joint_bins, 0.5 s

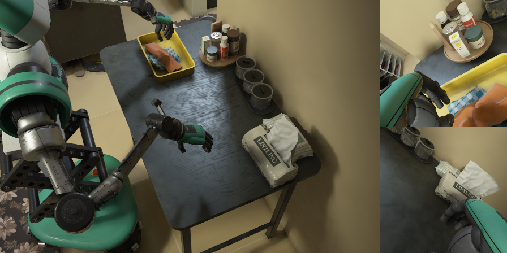R joints 10 69 -9 126 45 -68 40, 465 -305 136, 1 -1 -100, 100 0 1, 56, tips 15 12 124, 21 82 126, 4 82 125, -13 82 122, -28 85 109. L joints 60 62 -60 100 48 -66 49, 567 310 112, -6 -1 -100, -98 -17 6, 16, tips 15 -31 124, 21 -62 125, 4 -63 125, -13 -63 122, -28 -65 110. Torso joints 241. Base. Camera 229 -949 1127, 20 58 -79, 93 -36 -2

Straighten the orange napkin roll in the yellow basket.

129 128 128 128 128 128 128 147 128 128 128 128 128 128 128 128 128 128 128 128 128 128 128 123 146 131 154 139 136 112 43 128 128 128 128 128 128 128 128 128 128 128 128 128 128 128 128 128 128 128
